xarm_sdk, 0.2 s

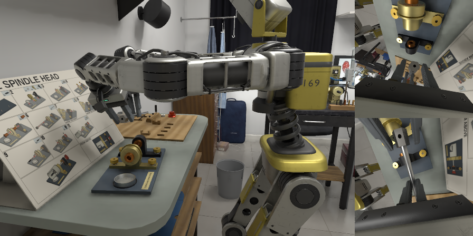R 485 3 1004, -16 14 -98, 98 -11 -18, 11. L 498 100 1014, -22 -52 -83, 98 -11 -19, 41. Base. Camera 216 874 1229, 13 -96 -26, -99 -13 -2
right.set_servo_cartesian([485.5, 2.9, 1004.5, -169.7, -6.7, 82.7])
right.set_gripper_position(86)
left.set_servo_cartesian([497.6, 99.6, 1013.8, -167.0, 32.0, 90.7])
left.set_gripper_position(316)
base.move(0.0, 0.0, 0.0)

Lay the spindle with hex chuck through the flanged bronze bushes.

right.set_servo_cartesian([485.4, 2.9, 1005.3, -169.7, -6.8, 82.7])
right.set_gripper_position(0)
left.set_servo_cartesian([497.9, 99.7, 1013.8, -167.1, 32.0, 90.7])
left.set_gripper_position(7)
base.move(0.0, -0.1, 0.0)
